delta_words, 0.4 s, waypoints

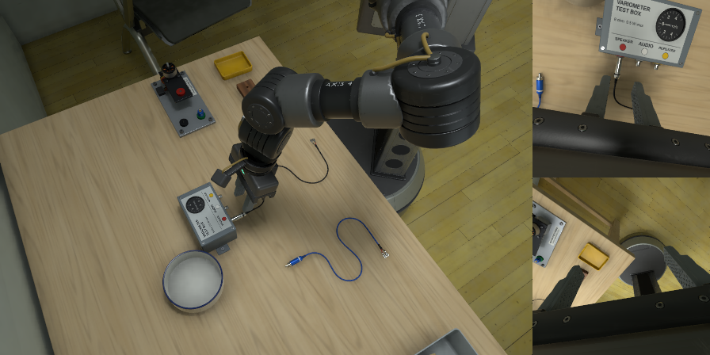R -144 621 989, 0 100 0, 20 0 98, 110. L -43 783 403, -22 97 -11, -45 0 89, 30. Camera 871, 0 87 50, 100 0 0

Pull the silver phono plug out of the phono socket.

R right 0 L left 10 down 56 near 11 ccw 2 tipleft 1
